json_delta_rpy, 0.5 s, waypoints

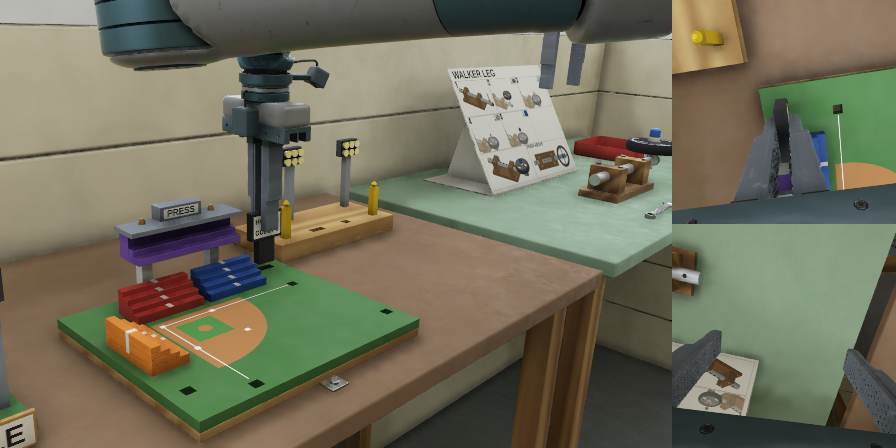R 472 -501 266, 0 0 -100, 0 100 0, 128. L 614 162 93, 0 0 -100, -100 9 0, 11. Base. Camera -19 803 367, 59 -75 -29, -78 -63 4

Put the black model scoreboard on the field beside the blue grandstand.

{"right": {"position": {"x": 0.1, "y": -0.1, "z": -0.2}, "rotation": {"roll": -0.1, "pitch": -0.1, "yaw": 0.0}}, "left": {"position": {"x": -0.9, "y": -0.2, "z": -14.9}, "rotation": {"roll": 0.0, "pitch": 0.0, "yaw": 0.5}, "grip": 0.00}}
